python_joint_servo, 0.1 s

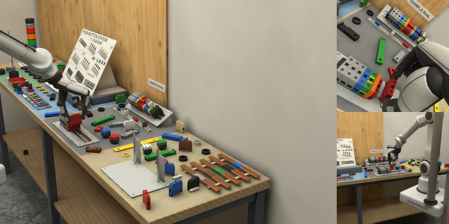R joints 12 -6 132 -25 22 21, 542 -105 858, 0 0 -100, 93 -38 0, 27, tips 21 33 176, 21 98 178, 9 64 89, -14 60 79, -31 59 72. Torso joints 379. Base. Camera -709 -1437 1532, 77 53 -34, 57 -82 0
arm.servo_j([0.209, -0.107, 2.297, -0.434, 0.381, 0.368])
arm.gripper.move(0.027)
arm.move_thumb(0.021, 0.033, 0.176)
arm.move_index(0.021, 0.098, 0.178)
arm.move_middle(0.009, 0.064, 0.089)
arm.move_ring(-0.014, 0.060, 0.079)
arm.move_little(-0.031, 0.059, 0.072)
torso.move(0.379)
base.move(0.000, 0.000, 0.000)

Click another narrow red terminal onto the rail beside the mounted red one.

arm.servo_j([0.197, -0.081, 2.310, -0.495, 0.350, 0.450])
arm.gripper.move(0.011)
arm.move_thumb(0.023, 0.061, 0.169)
arm.move_index(0.025, 0.072, 0.170)
arm.move_ring(-0.014, 0.061, 0.079)
arm.move_little(-0.031, 0.059, 0.073)
